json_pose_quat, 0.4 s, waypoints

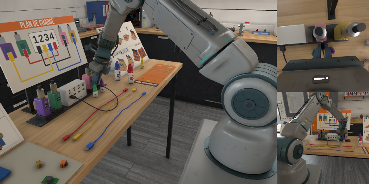R 683 -256 55, 36 0 -93, 1 -100 0, 11. Base. Camera 114 460 427, 39 -82 -42, -90 -43 0
{"arm": {"position": [0.683, -0.256, 0.055], "rotation": [0.000, -0.983, -0.004, -0.185], "gripper": 0.011}, "base": [0.000, 0.000, 0.000]}

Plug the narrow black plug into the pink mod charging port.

{"arm": {"position": [0.694, -0.256, 0.055], "rotation": [0.000, -0.982, -0.004, -0.188], "gripper": 0.006}, "base": [-0.001, 0.000, -0.001]}
